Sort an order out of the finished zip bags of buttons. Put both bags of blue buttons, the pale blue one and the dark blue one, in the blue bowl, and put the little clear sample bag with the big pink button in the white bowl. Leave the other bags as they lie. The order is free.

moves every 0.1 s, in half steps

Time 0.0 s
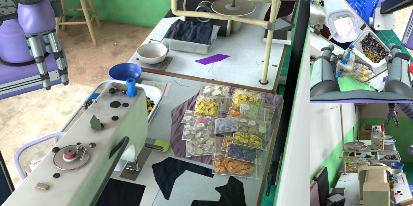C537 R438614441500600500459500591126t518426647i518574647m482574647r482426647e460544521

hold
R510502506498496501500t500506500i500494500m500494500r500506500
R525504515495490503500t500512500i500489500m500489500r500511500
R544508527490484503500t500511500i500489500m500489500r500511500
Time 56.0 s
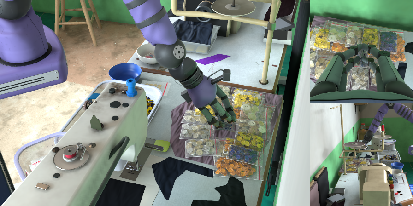C537 R541676465558582497488505401000t518496648i518507648m482508648r482490648e461557486

R500500504
hold
hold
hold
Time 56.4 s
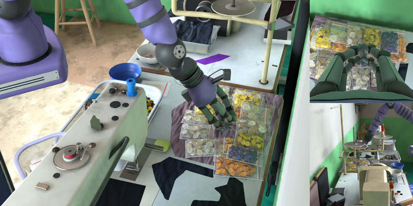C537 R541676466558582497488505401000t518496648i518507648m482508648r482490648e461556487

hold
hold
hold
hold
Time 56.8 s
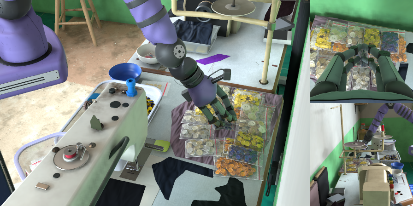C537 R541676466558582497488505401000t518496648i518507648m482508648r482490648e461556487

hold
R498488501498500501500
R497476507496500500500
R501466513496500500500
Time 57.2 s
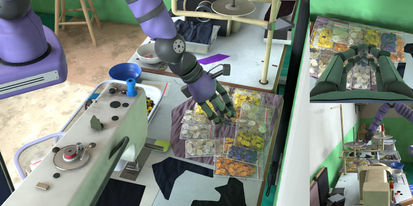C537 R541673468557582496489503401000t518496648i518507648m482508648r482490648e460555488

R507460519496500500500
R507456519496502500500
R507458524
R507468524
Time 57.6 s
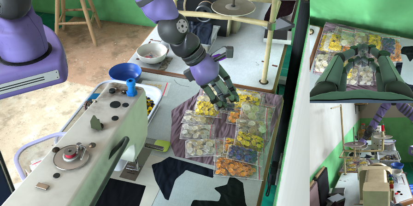C537 R542665472557582493488500401000t518496648i518507648m482508648r482490648e456549490

R502478515
hold
R497496499
R503500505
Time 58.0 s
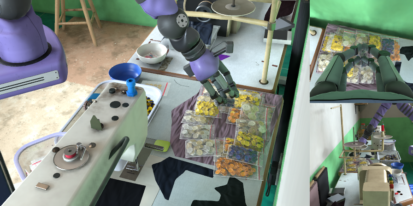C537 R543662473557582493487500401000t518496648i518507648m482508648r482490648e454547488

R502500508
hold
hold
R501500502
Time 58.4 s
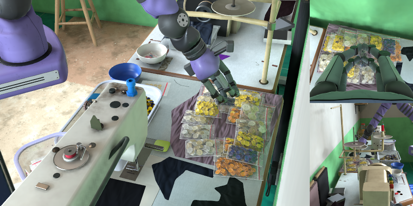C537 R543662474557582493488500401000t518496648i518507648m482508648r482490648e454547489

hold
hold
hold
R498498497
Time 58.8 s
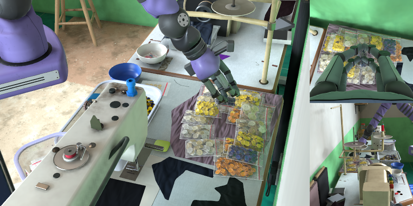C537 R543662474557582493488500401000t518496648i518507648m482508648r482490648e454547489

hold
hold
R500500500
hold
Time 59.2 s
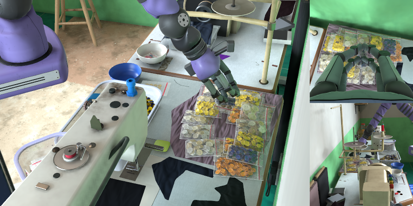C537 R543662474557582493488500401000t518496648i518507648m482508648r482490648e454547489

hold
R500500500
R501500497
hold
